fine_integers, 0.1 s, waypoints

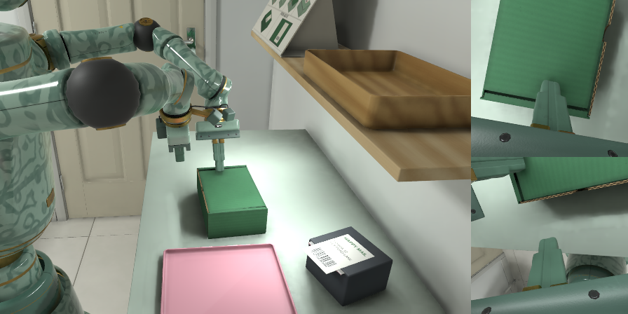R 469 -10 949, 4 37 -93, 6 -93 -37, 0. L 572 54 883, 4 -38 -92, -100 -5 -2, 0. Base. Camera 467 -878 1366, 14 89 -43, 99 -14 3
46857,-998,94870,-27606,-722,-699,0,57183,5400,88291,20660,-19679,4360,0,0,0,0

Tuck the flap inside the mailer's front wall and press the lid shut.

46984,-971,94697,-27604,-730,-658,0,57173,5473,87340,20659,-19696,4215,15,-6,-8,2
